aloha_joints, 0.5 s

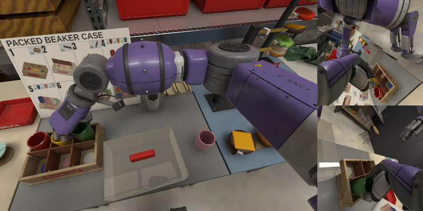R joints 101 7 -89 93 89 -50 -55, 395 201 110, 29 23 -93, -63 78 -1, 46, tips 15 15 125, 24 77 125, 6 76 125, -10 43 56. L joints 93 131 -68 129 143 -69 -111, 241 375 258, 38 2 -92, 6 100 5, 13, tips 15 -33 124, 23 -60 125, 6 -61 125, -10 -40 66. Torso joints 426. Base. Head -10 54. Camera 160 -13 498, 58 -10 -81, -17 -98 0
[1.616, 2.293, -1.178, 2.249, 2.502, -1.212, -1.938, 0.13, 0.015, -0.033, 0.124, 0.023, -0.060, 0.125, 0.006, -0.061, 0.125, -0.010, -0.040, 0.066, 1.767, 0.120, -1.560, 1.628, 1.553, -0.872, -0.961, 0.48, 0.015, 0.015, 0.125, 0.024, 0.077, 0.125, 0.006, 0.076, 0.125, -0.010, 0.043, 0.056, 0.426, 0.000, 0.000, 0.000, -0.176, 0.943]

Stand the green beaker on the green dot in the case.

[1.616, 2.293, -1.179, 2.249, 2.502, -1.212, -1.938, 0.14, 0.015, -0.033, 0.124, 0.023, -0.060, 0.125, 0.006, -0.061, 0.125, -0.010, -0.041, 0.065, 1.727, 0.114, -1.581, 1.604, 1.526, -0.851, -0.982, 0.33, 0.015, 0.028, 0.122, 0.023, 0.070, 0.124, 0.006, 0.069, 0.123, -0.010, 0.043, 0.056, 0.426, 0.000, 0.000, 0.000, -0.176, 0.943]
